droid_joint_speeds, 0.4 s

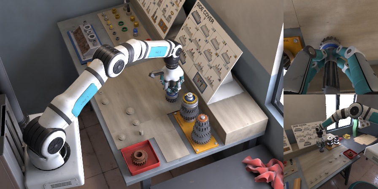R joints -38 65 58 0 57 -5, 613 428 882, 0 0 -100, 74 68 0, 20, tips 0 -18 146, 18 -6 146, 11 15 147, -10 14 146, -16 -6 147. Torso joints 742. Base. Camera 295 -975 2407, 8 67 -74, 98 -18 -6

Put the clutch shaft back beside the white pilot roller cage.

[0.00, -0.04, 0.03, 0.00, 0.01, 0.00, 0.98, 0.000, 0.025, -0.021, -0.034, 0.010, -0.033, -0.022, -0.028, -0.033, 0.020, -0.028, -0.034, 0.032, 0.012, -0.034, 0.000, 0.000, 0.000, 0.000]
